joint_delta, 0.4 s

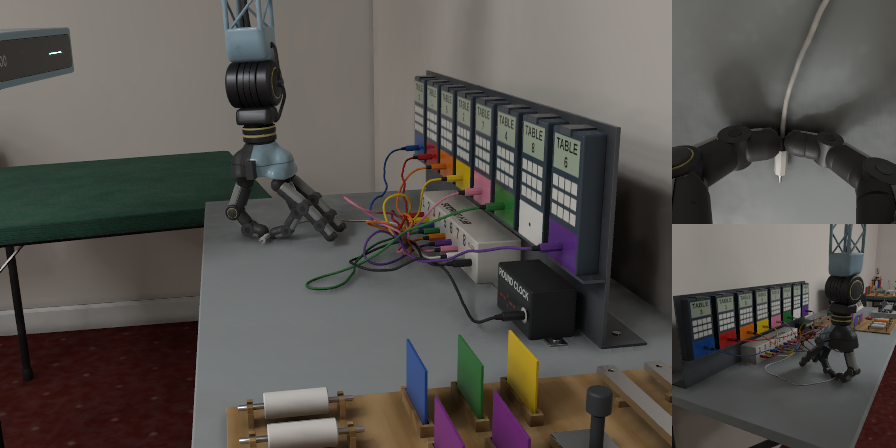R joints -28 55 -5 124 -53 -3 91, 518 190 3, 5 -1 -100, 97 -23 5, 2, tips 0 -15 157, 30 124 157, 0 11 160, -30 125 157. Torso joints 629. Base. Camera 704 -1193 411, -5 96 -27, 100 4 -3

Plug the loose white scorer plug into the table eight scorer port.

R478493482508509491502498t500505498i500493506m500490494r500495504 B500500500
